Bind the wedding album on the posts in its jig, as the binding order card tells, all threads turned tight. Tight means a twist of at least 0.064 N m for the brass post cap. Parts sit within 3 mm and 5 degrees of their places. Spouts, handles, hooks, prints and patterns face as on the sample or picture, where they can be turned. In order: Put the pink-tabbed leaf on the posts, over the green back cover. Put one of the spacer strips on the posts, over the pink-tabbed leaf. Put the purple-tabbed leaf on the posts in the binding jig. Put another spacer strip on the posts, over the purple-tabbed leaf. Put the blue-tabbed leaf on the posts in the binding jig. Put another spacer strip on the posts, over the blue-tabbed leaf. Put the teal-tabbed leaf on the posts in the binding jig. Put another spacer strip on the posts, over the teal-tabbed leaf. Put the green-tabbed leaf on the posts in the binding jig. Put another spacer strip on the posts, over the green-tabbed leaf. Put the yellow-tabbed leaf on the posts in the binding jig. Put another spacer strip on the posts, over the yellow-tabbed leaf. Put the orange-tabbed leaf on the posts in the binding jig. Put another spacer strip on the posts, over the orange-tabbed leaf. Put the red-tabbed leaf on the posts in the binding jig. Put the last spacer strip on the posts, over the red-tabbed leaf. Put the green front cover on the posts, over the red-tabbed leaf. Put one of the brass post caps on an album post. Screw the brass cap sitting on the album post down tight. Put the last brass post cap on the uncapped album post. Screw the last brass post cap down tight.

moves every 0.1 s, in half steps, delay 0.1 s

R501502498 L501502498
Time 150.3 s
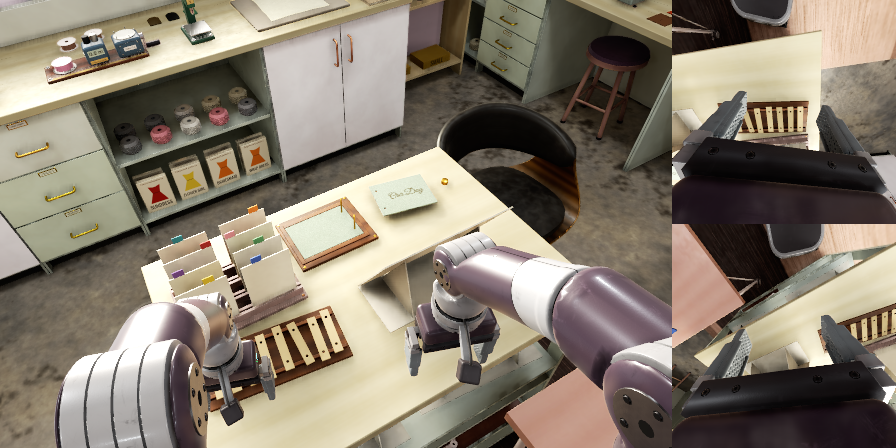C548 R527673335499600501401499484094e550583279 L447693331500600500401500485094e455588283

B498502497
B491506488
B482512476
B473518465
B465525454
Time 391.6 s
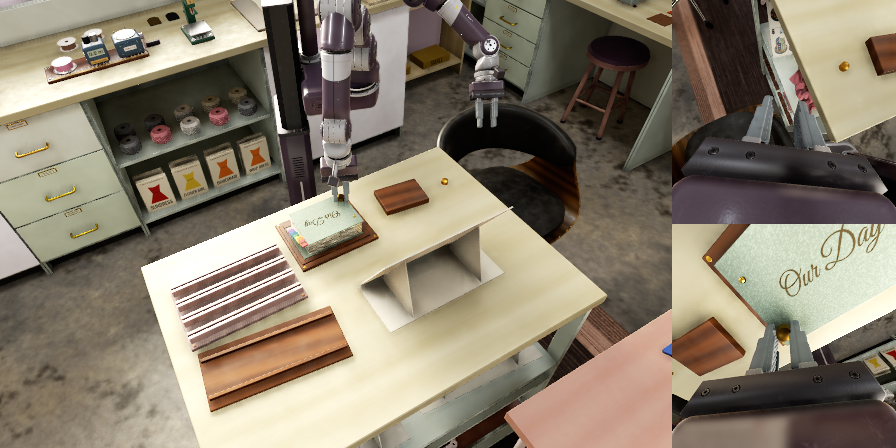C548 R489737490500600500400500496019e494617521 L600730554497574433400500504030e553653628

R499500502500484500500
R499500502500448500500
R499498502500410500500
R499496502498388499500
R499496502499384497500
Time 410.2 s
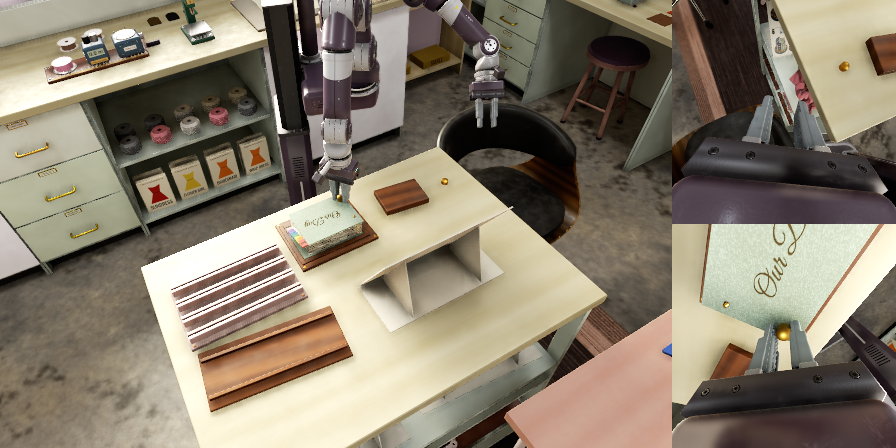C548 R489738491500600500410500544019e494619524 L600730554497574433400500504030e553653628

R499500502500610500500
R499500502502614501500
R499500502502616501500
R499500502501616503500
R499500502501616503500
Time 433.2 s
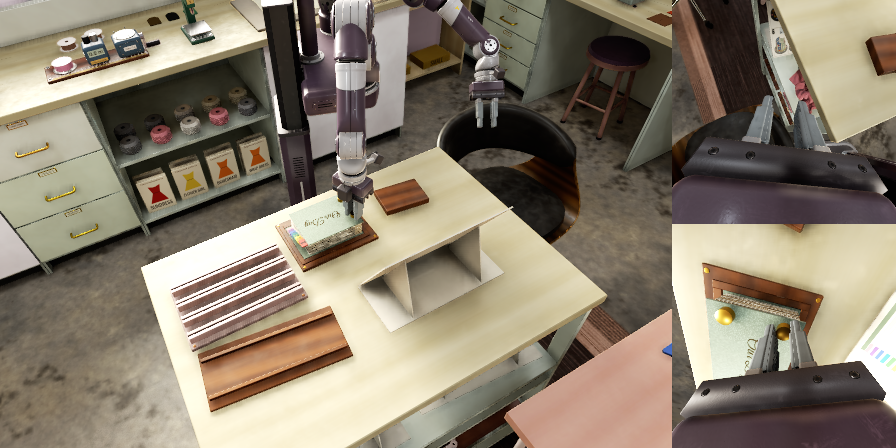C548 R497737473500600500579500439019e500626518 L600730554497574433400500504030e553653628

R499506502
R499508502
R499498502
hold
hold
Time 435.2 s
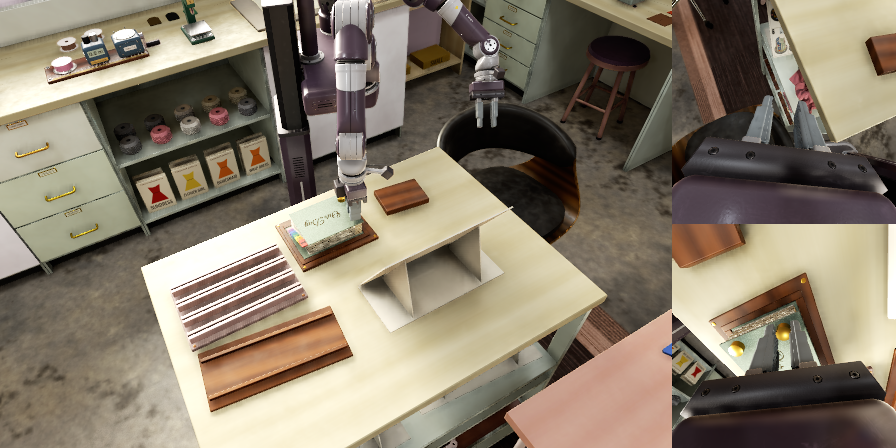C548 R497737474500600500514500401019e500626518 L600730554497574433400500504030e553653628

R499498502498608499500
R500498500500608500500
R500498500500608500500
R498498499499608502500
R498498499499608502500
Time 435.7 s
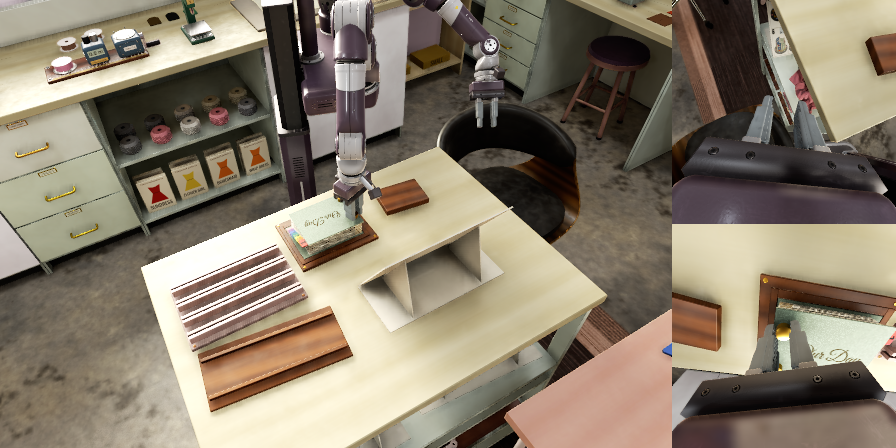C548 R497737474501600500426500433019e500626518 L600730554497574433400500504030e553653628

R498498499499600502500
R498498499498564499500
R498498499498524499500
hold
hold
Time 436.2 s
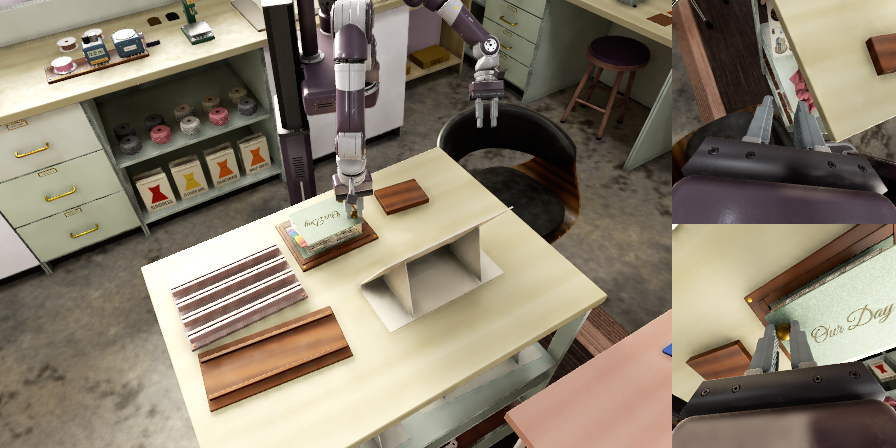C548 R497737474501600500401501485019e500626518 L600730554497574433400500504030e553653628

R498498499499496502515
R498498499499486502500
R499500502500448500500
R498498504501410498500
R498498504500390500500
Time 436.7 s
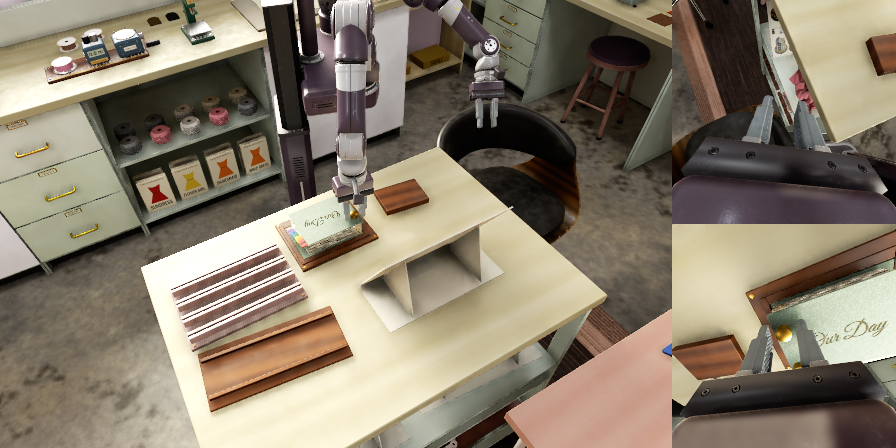C548 R497737473500600500408500461034e500626518 L600730554497574433400500504030e553653628

R499498502498386499500
R499498502501386498500
R499498502501384498500
R499498502500386500500
R499498502498384499500
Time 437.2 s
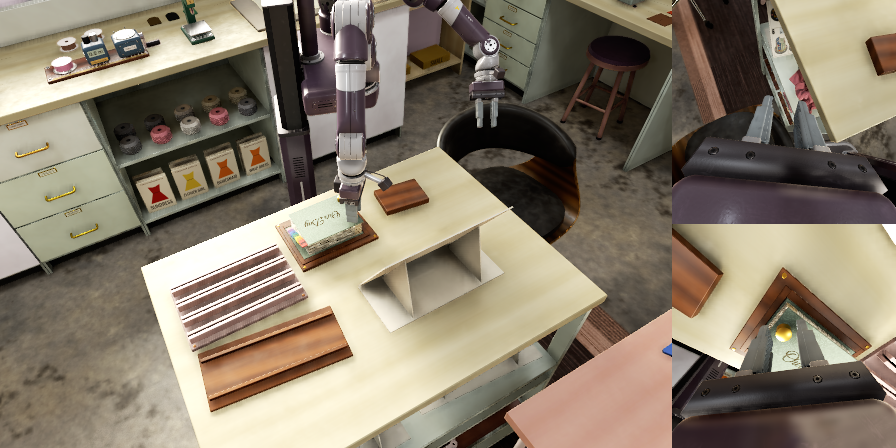C548 R497737473500600500497500400034e500626518 L600730554497574433400500504030e553653628

R499498502500386500500
R498498504500386500500
R499498502501386498500
R497498501501386498500
R497498501500388500500
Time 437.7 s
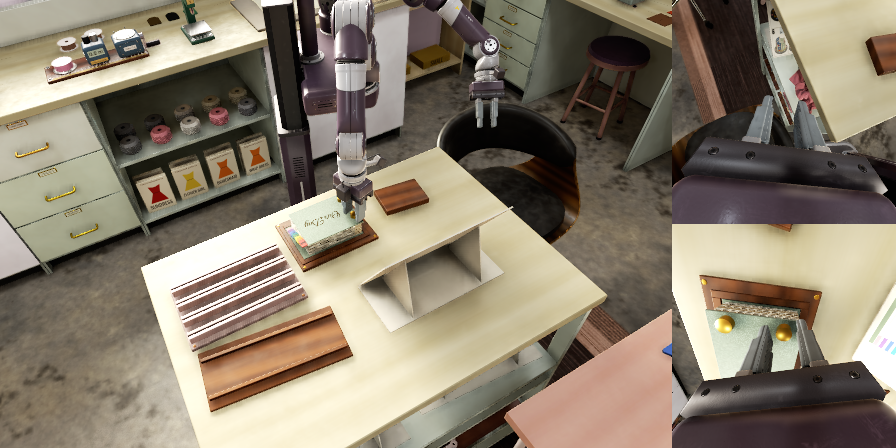C548 R498737473501600500578499438034e500626518 L600730554497574433400500504030e553653628

R499498502500388500500
R499498502500386500500
R499498502500386500500
R499498502500386500500
R499498502500386500500
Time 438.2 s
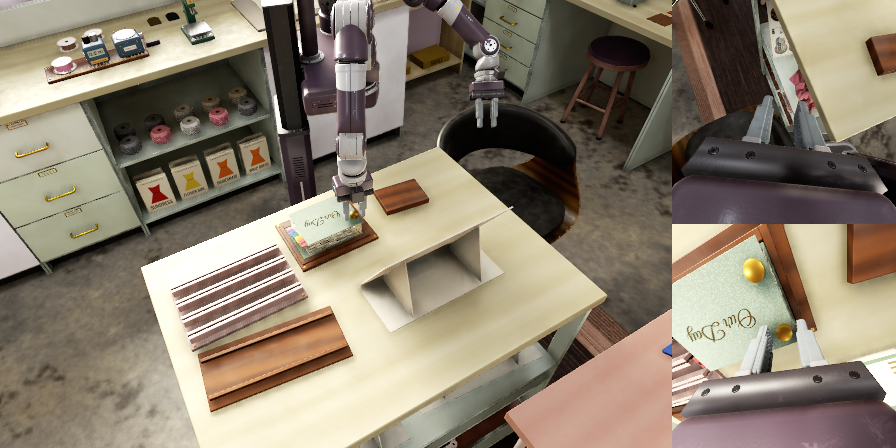C548 R497737473500600500594500535034e500626518 L600730554497574433400500504030e553653628

R499498502501384498500
R499498502501386498500
R497498503498386499500
R498498504498386499500
R499498502500386500500
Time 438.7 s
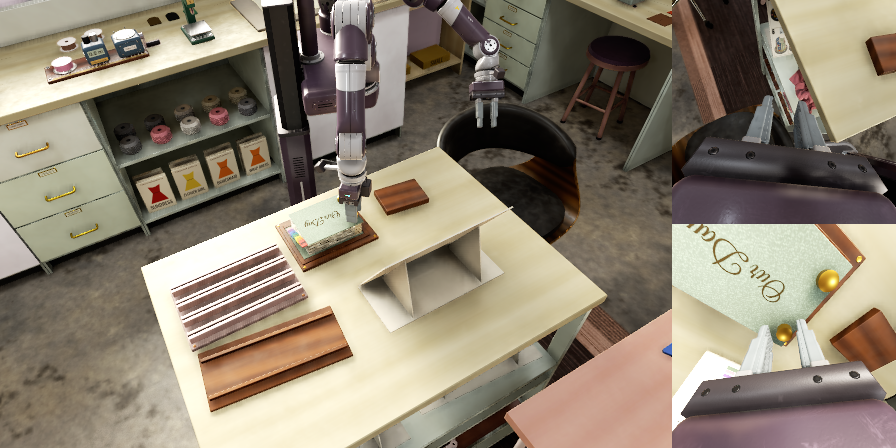C548 R497737473500600499517500598034e500626518 L600730554497574433400500504030e553653628

R499498502500386500500
R499498502500384500500
R499498502500384500500
R499498502500386500500
R497498501499394497500
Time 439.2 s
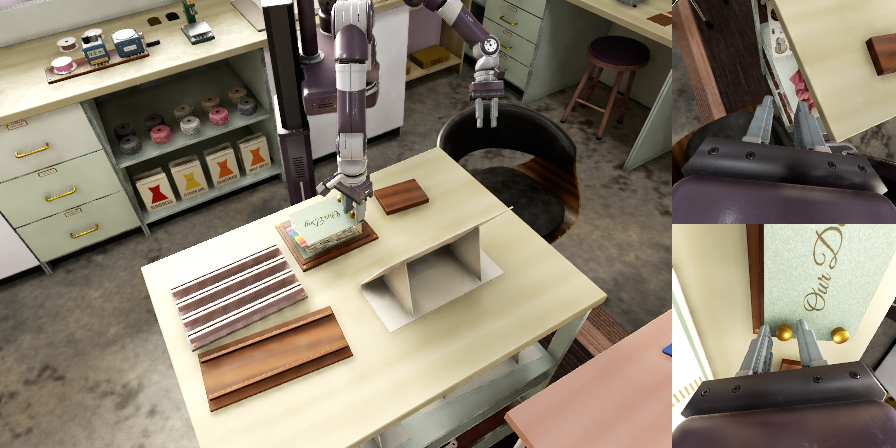C548 R498737473500600500418500557034e500626518 L600730554497574433400500504030e553653628

R497498501499432497500
R499498502500472500500
hold
R499498502
R499498502500502500479
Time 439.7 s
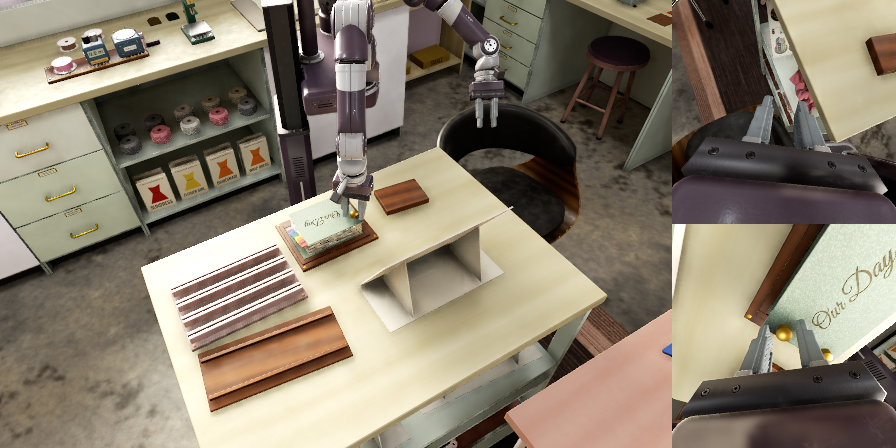C548 R498737473500600500404500530034e500626518 L600730554497574433400500504030e553653628

R499498502500504500500
R499498502498514499500
R499498502498552499500
R499498502500592500500
R499498502500612500500
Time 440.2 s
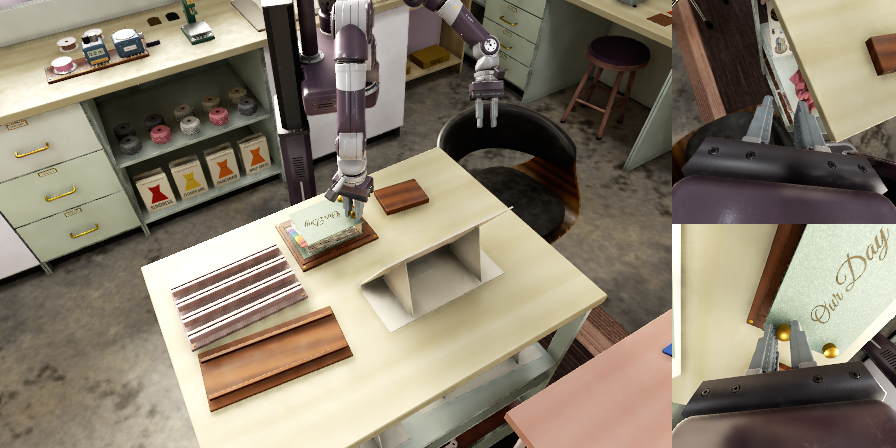C548 R497737473500600499415501553020e500626518 L600730554497574433400500504030e553653628

R499498502500614500490
R499498502500612500500
R499498502500614500500
R499498502500616500500
R499498502500614500500
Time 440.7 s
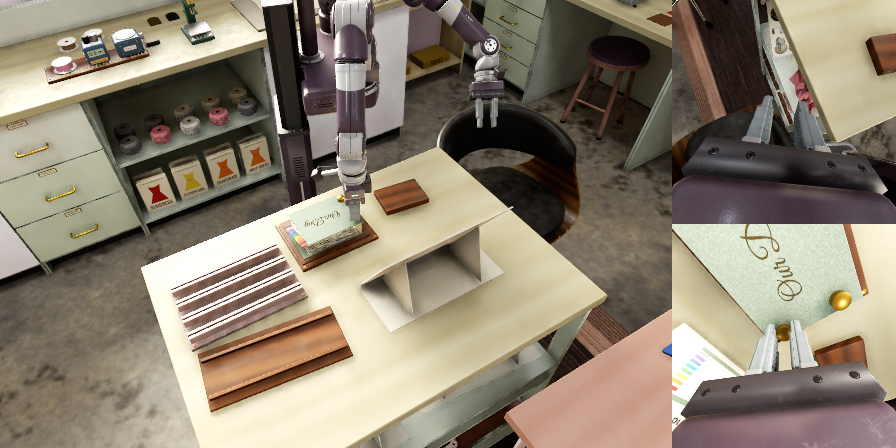C548 R497737474500600499512501599020e500626518 L600730554497574433400500504030e553653628

R499498502500614500500
R499498502500614500500
R499498502500616500500
R499498502502616501500
R497498501502614501500
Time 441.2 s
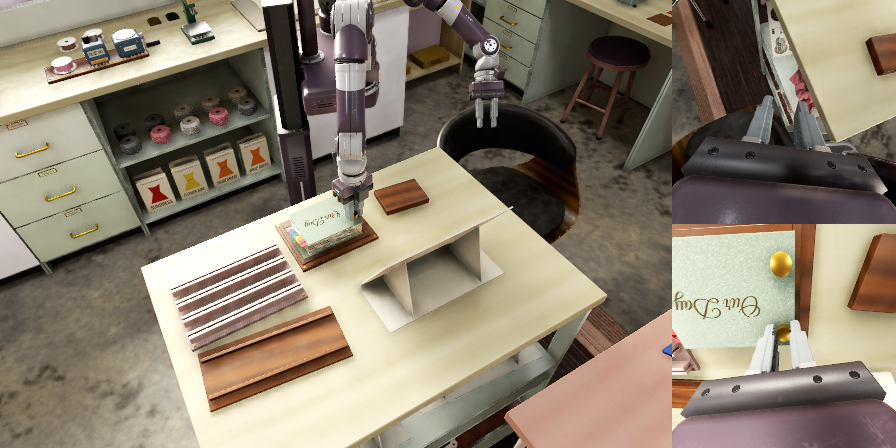C548 R497737474500600499587500549020e500626518 L600730554497574433400500504030e553653628

R497498501500614500500
R497498501499614502500
R497498501499614502500
R497498501499614502500
R497498501499616502500
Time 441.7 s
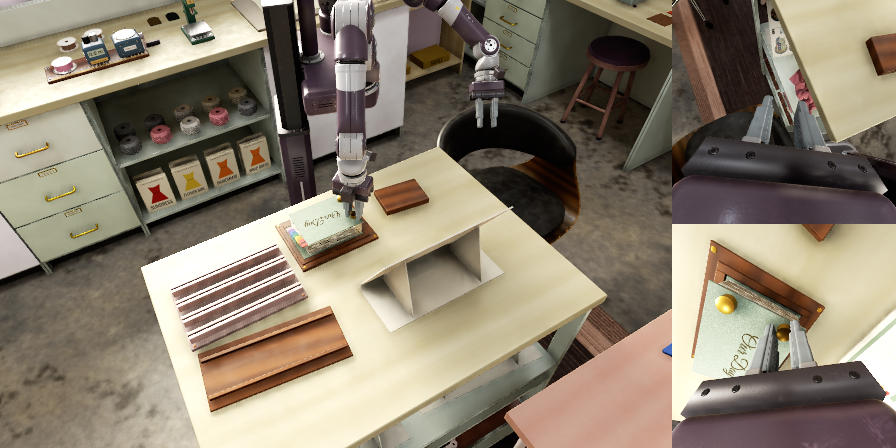C548 R498737474500600500582499442020e500626518 L600730554497574433400500504030e553653628

R497498501499616502500
R497498501500616500500
R497498501500614500500
R497498501500614500500
R497498501502616501500
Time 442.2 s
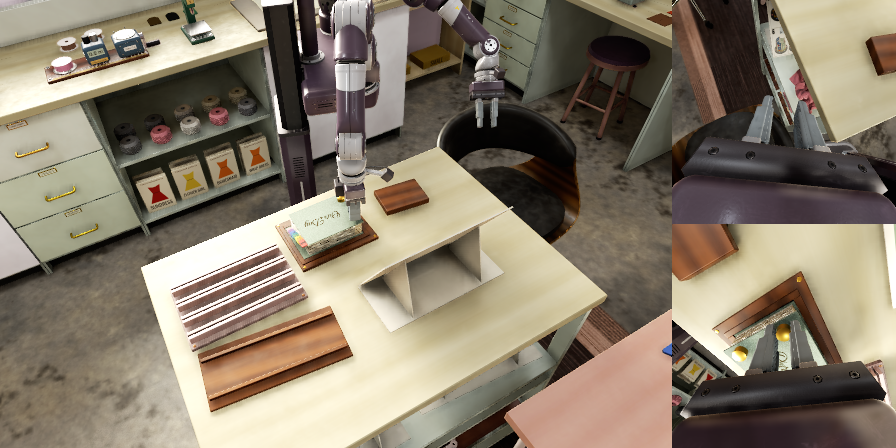C548 R498737473501600499502499400020e500626518 L600730554497574433400500504030e553653628

R497498501502616501500
R497498501499614502500
R499498502499614502500
R497498501500614500500
R497498501500606500500
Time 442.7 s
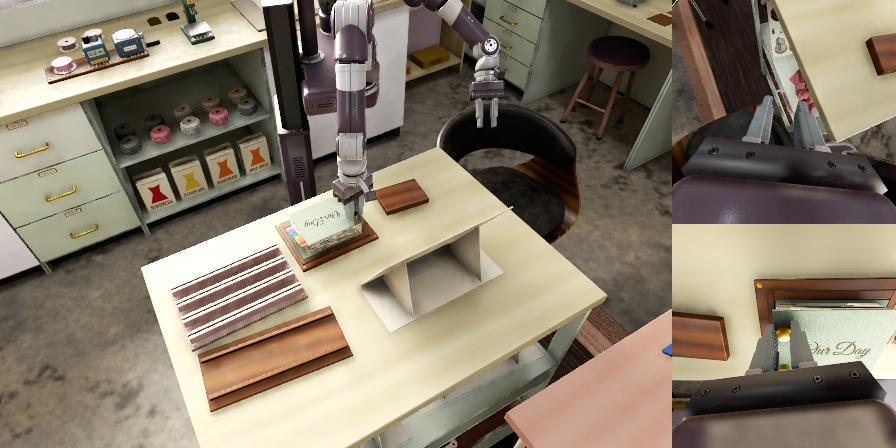C548 R498737473500600499415500447020e500626518 L600730554497574433400500504030e553653628

R497498501500568500500
R499498502500526500500
hold
R499498502500500500500
hold
R497498501500500500514
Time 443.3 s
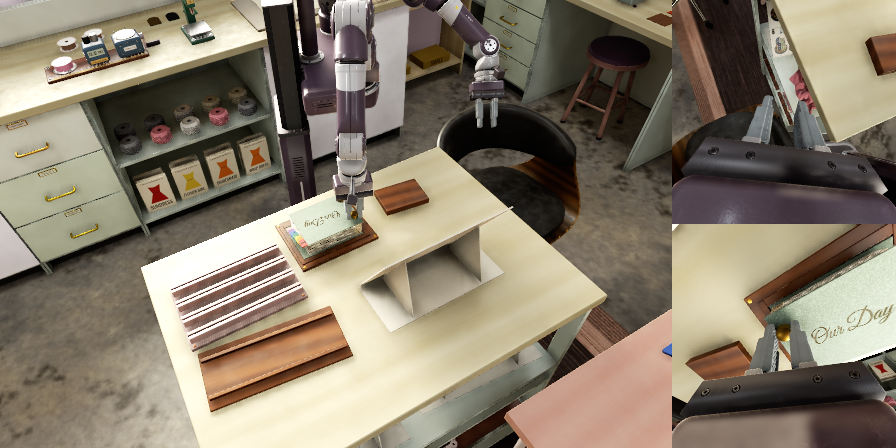C548 R497737473500600499401500485020e500626518 L600730554497574433400500504030e553653628

R497498501500496500500
R498498504500484500500
R498498504500448500500
R499498502500410500500
R499498502500390500500
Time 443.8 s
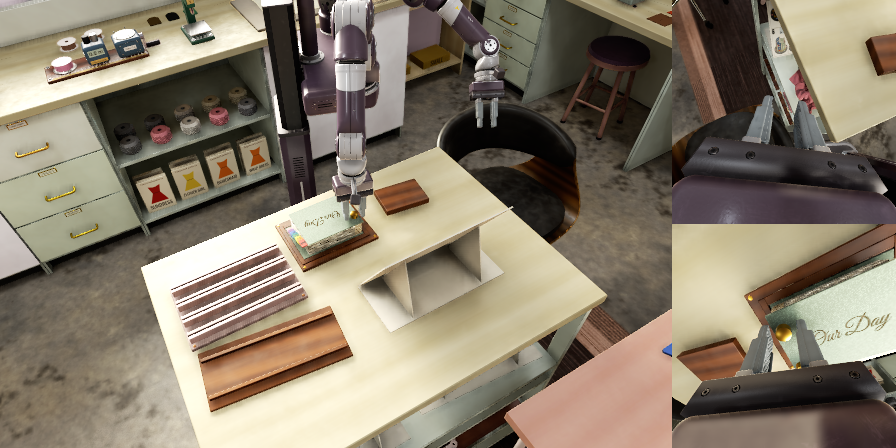C548 R497737473500600499405500469034e500626518 L600730554497574433400500504030e553653628

R499498502501386498500
R499498502501384498500
R499498502500384500500
R499498502500384500500
R499498502500386500500
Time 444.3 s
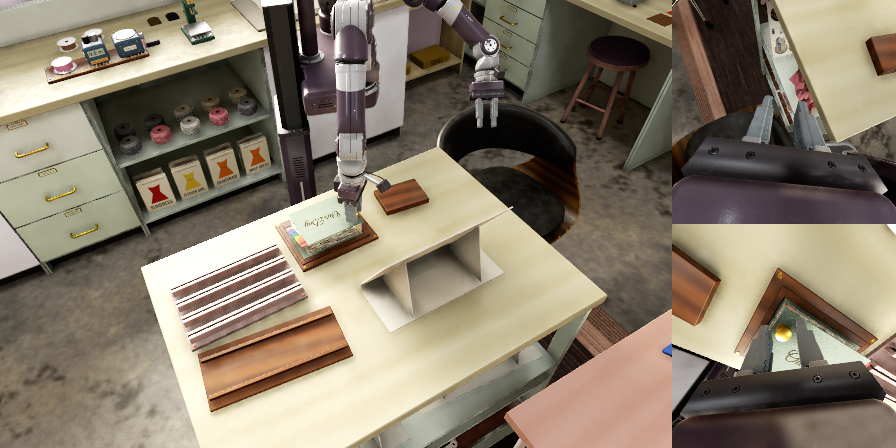C548 R497737473500600500476500403034e500626518 L600730554497574433400500504030e553653628

R499498502501386498500
R498498504501386498500
R497498503501386498500
R499498502498386499500
R499498502498384499500
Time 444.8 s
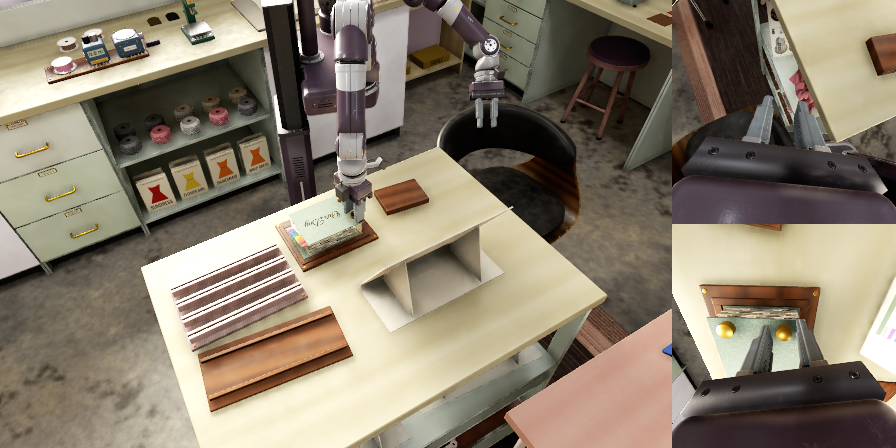C548 R497737473500600500578500437034e500626518 L600730554497574433400500504030e553653628

R499498502500384500500
R499498502502386501500
R499500502500386500500
R499500502500384500500
R498498504500384500500
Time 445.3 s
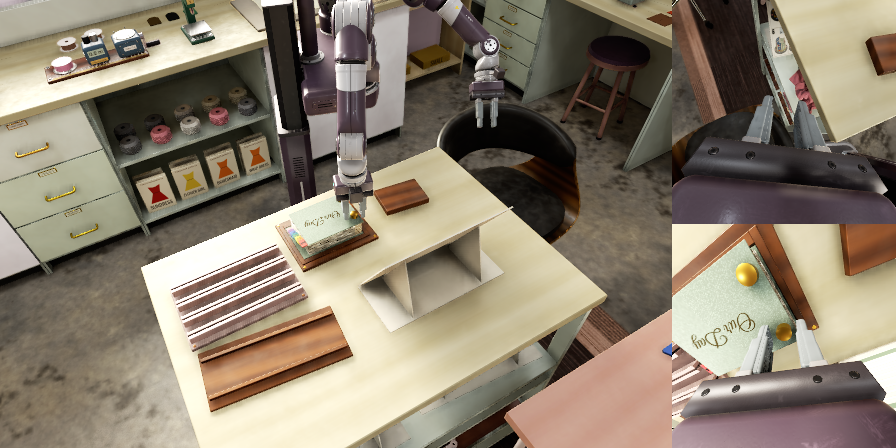C548 R498737473500600500597500525034e500626518 L600730554497574433400500504030e553653628

R499496502501386498500
R499498502501386498500
R497498501500386500500
R497498501498384499500
R499498502498386499500
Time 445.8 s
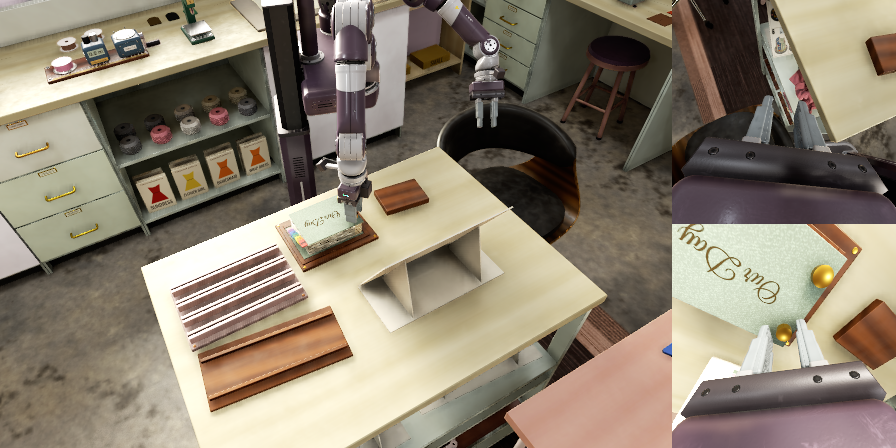C548 R497737473500600500527500596034e500626518 L600730554497574433400500504030e553653628

R498498504500386500500
R499498502500386500500
R499498502500384500500
R499498502500386500500
R499498502500394500500
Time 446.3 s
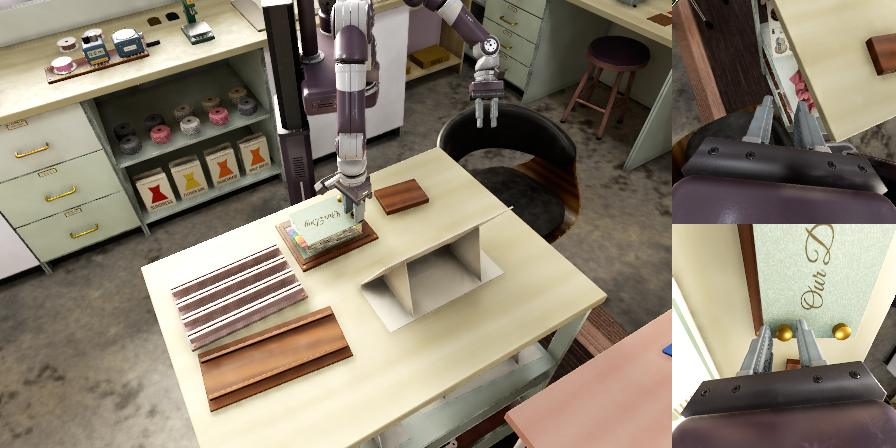C548 R497737473500600500424500565034e500626518 L600730554497574433400500504030e553653628

R499498502501430498500
hold
R497498501498496499500
hold
hold
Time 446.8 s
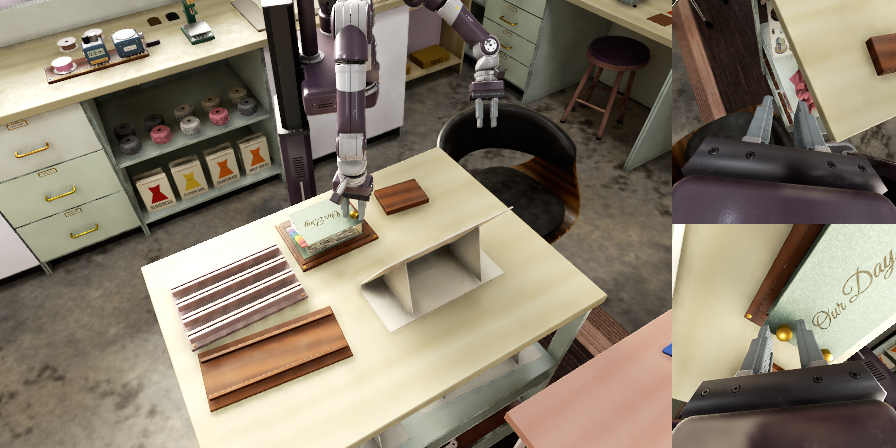C548 R497737473500600499404500529034e500626518 L600730554497574433400500504030e553653628

R498498504500506500480
R499498502500518500500
R499498502500554500500
R499498502500590500500
R499498502500610500500
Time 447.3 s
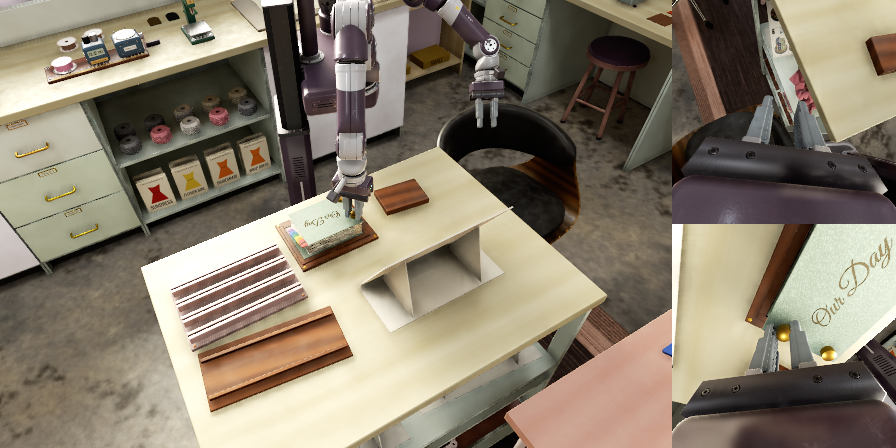C548 R497737473500600499411500545019e500626518 L600730554497574433400500504030e553653628

R499498502500616500490
R499498502500614500500
R499498502500614500500
R499498502500614500500
R499498502500616500500
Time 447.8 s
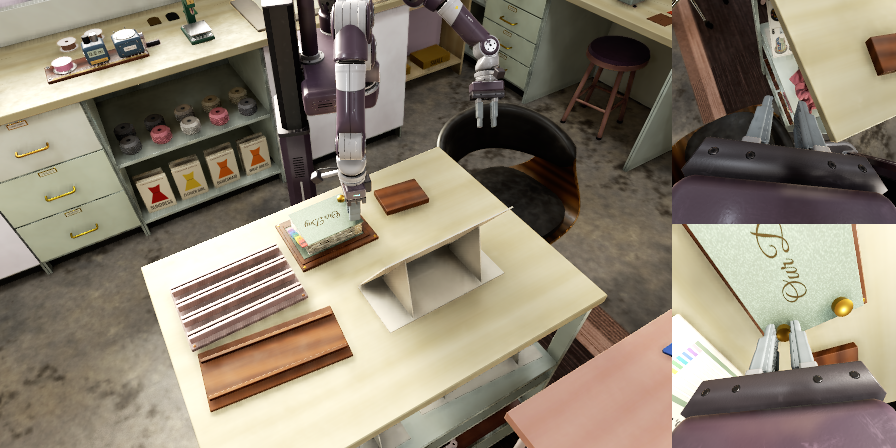C548 R497737474500600500491500600019e500626518 L600730554497574433400500504030e553653628

R500498500500614500500
R500498500500614500500
R500498500500614500500
R500498500500610500500
R500498500500586500500
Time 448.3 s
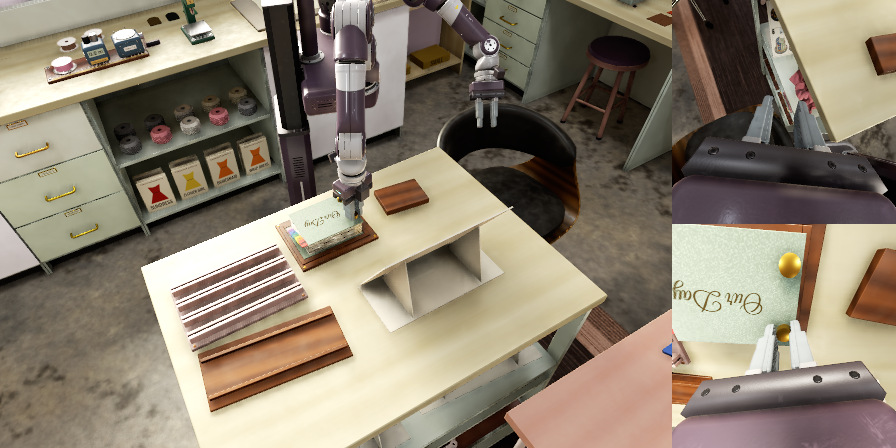C548 R497737474500600500587500550019e500626518 L600730554497574433400500504030e553653628

R500498500500556500500
R498498499500540500500
R498498499500538500500
R497498501500538500500
R498498499500542500500
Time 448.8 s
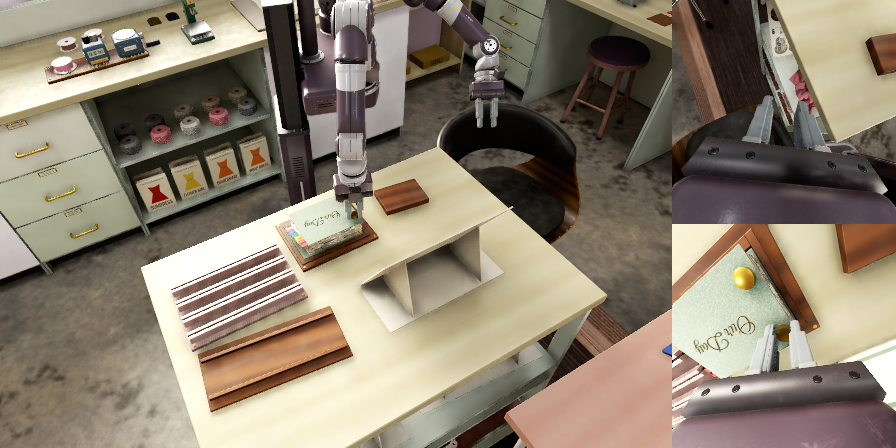C548 R498737474500600500600500507019e500626518 L600730554497574433400500504030e553653628

R498498499499568502500
R498498499499596502500
R497498501497612501500
R497500501499612502500
R497498501500614500500
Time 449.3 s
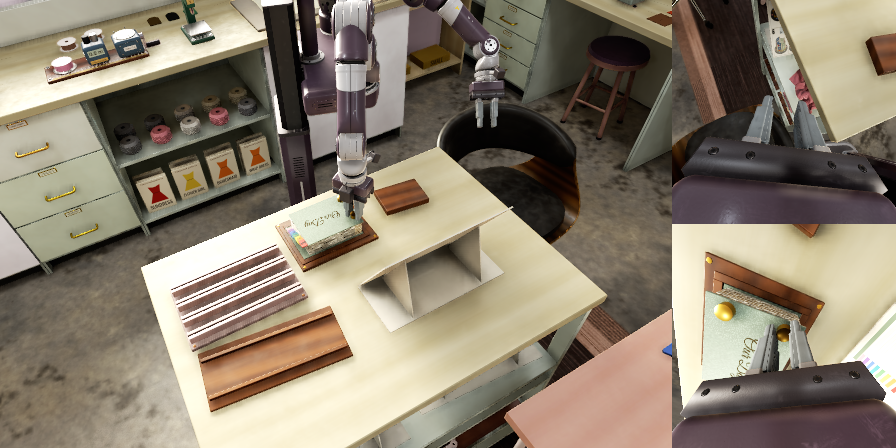C548 R498737474500600500581500441019e500626518 L600730554497574433400500504030e553653628

R497498501500614500500
R497498501499614502500
R497498501501616503500
R497498501500614500500
R497498501500614500500
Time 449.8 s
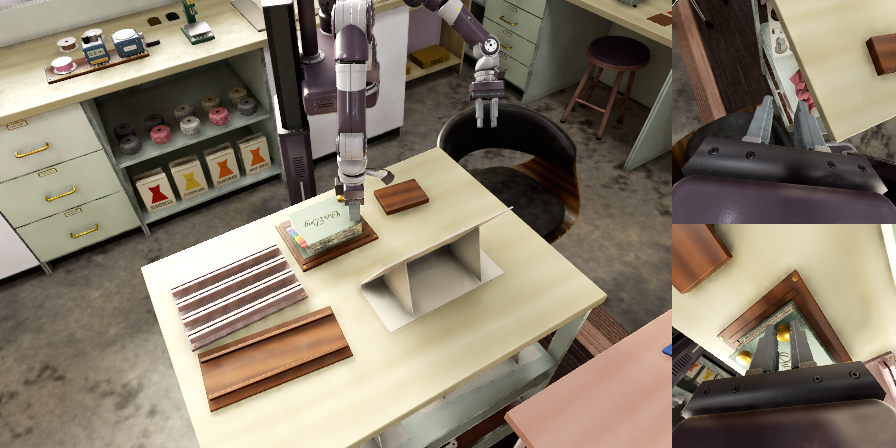C548 R498737473500600499491499400019e500626518 L600730554497574433400500504030e553653628

R497498503500614500500
R497498501500614500500
R497498501500614500500
R497498501500606500500
R499498502500568500500
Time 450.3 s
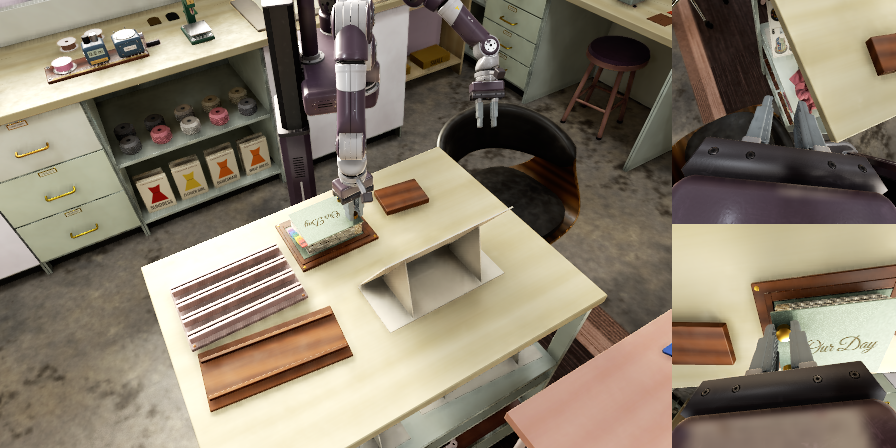C548 R498737473500600499410500457019e500626518 L600730554497574433400500504030e553653628

R499498502500526500500
hold
hold
hold
hold
R499498502500494500515
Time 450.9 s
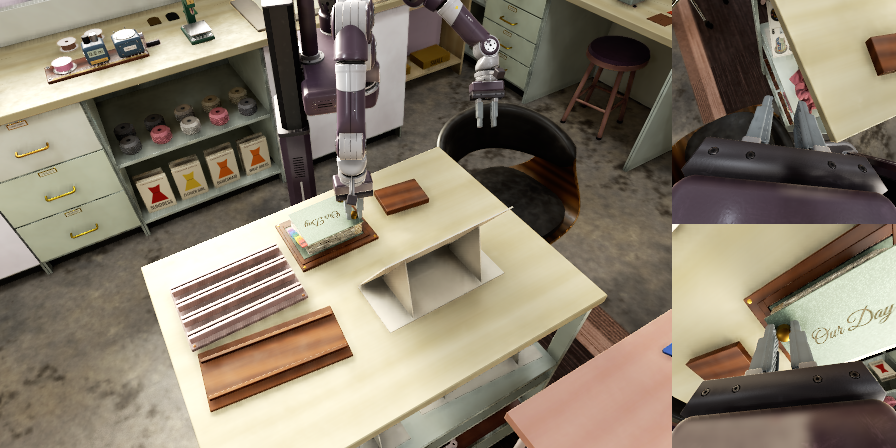C548 R497737473500600499401500486019e500626518 L600730554497574433400500504030e553653628

R499498502500484500500
R499498502500448500500
R498498504500410500500
R498498504500388500500
R499498502501384498500
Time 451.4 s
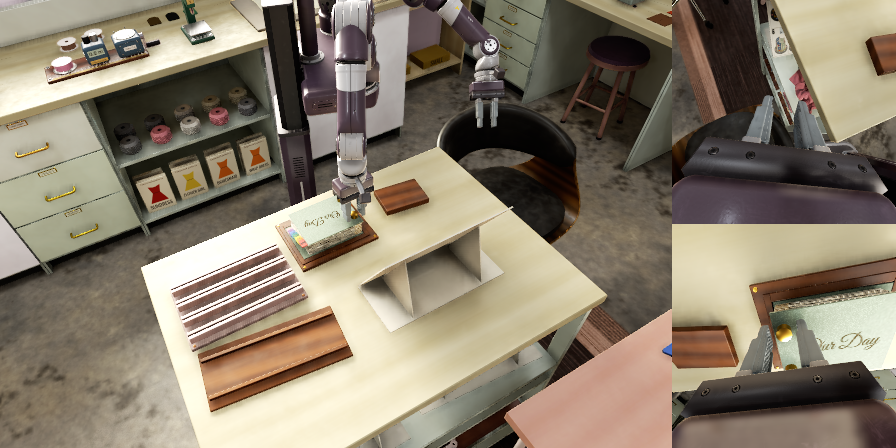C548 R497737474500600499424500435034e500626518 L600730554497574433400500504030e553653628

R499498502501384498500
R497498501500384500500
R497498501500386500500
R499498502500384500500
R499498502501386498500
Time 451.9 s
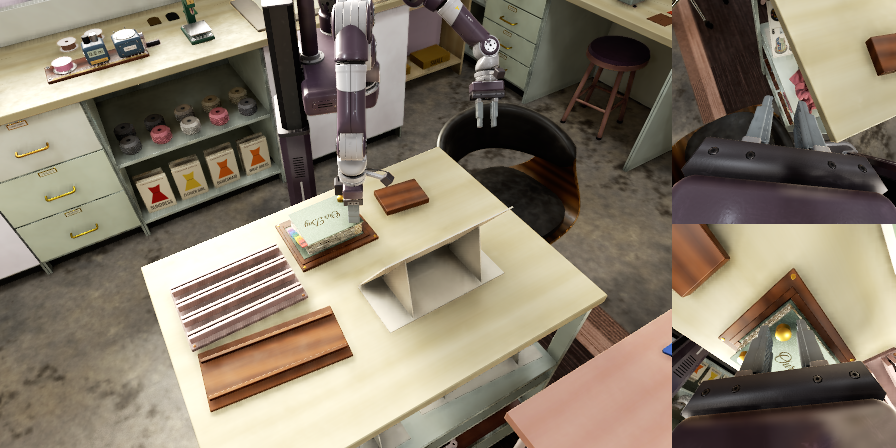C548 R497737473500600500518500402034e500626518 L600730554497574433400500504030e553653628

R499498502501386498500
R499498502501386498500
R499498502500386500500
R499498502498386499500
R498498504498386499500
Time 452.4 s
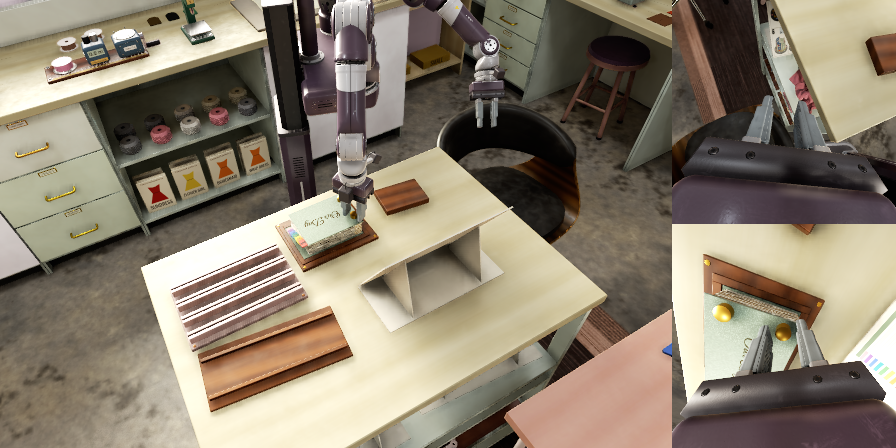C548 R498737473500600499594500465034e500626518 L600730554497574433400500504030e553653628

R497498503500386500500
R497498501500384500500
R499498502500386500500
R499498502500386500500
R499498502500386500500
